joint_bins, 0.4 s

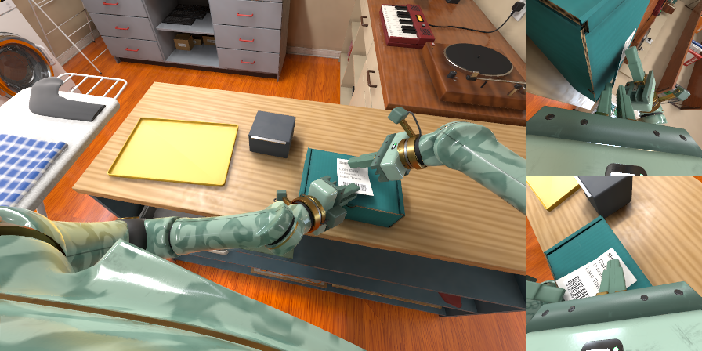R joints 67 35 -76 88 105 -58 -19, 533 -54 931, 15 65 -74, 97 -23 0, 0. L joints 23 19 -63 115 143 52 139, 436 -58 943, 78 -57 -27, 37 6 93, 10. Torso joints 359. Base. Head 22 56. Camera 124 27 1384, 52 21 -83, 38 -93 0

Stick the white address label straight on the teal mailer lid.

128 128 128 128 128 128 128 0 122 127 126 138 121 138 122 23 128 128 128 128 128 128
